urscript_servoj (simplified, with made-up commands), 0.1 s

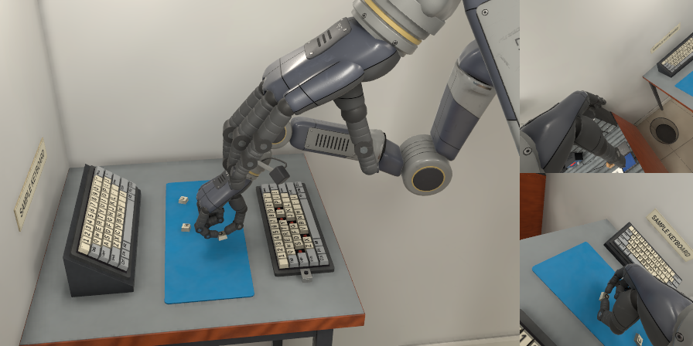R joints 19 23 -18 80 21 -67 -22, 566 -193 36, 0 0 -100, 94 35 0, 3, tips 18 33 106, 18 59 109, 6 44 66, -10 40 59, -21 40 54. L joints 54 94 -36 99 75 -115 35, 454 275 474, 0 0 -100, -100 0 0, 96, tips 15 12 123, 21 -106 124, 4 -106 125, -12 -107 122, -28 -104 102. Torso joints 675. Base. Camera 498 743 750, -1 -85 -52, -100 1 0
right: servoj([0.3268, 0.4054, -0.3175, 1.3958, 0.3603, -1.1773, -0.3905])
right: rq_move(246)
right: set_thumb([0.018, 0.033, 0.106])
right: set_index([0.018, 0.059, 0.109])
right: set_middle([0.006, 0.044, 0.066])
right: set_ring([-0.010, 0.040, 0.059])
right: set_little([-0.021, 0.040, 0.054])
left: servoj([0.9350, 1.6436, -0.6270, 1.7295, 1.3103, -2.0083, 0.6099])
left: rq_move(0)
left: set_thumb([0.015, 0.012, 0.123])
left: set_index([0.021, -0.106, 0.124])
left: set_middle([0.004, -0.106, 0.125])
left: set_ring([-0.012, -0.107, 0.122])
left: set_little([-0.028, -0.104, 0.102])
set_torso([0.675])
set_base([0.000, 0.000, 0.0000])

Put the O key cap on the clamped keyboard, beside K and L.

right: servoj([0.4748, 0.4231, -0.3074, 1.3836, 0.6124, -1.3586, -0.8659])
right: rq_move(255)
right: set_thumb([0.018, 0.039, 0.103])
right: set_index([0.019, 0.052, 0.105])
right: set_middle([0.006, 0.044, 0.063])
right: set_ring([-0.010, 0.041, 0.058])
right: set_little([-0.021, 0.041, 0.052])
left: servoj([0.9347, 1.6432, -0.6282, 1.7284, 1.3091, -2.0072, 0.6087])
set_base([0.000, 0.000, 0.0003])
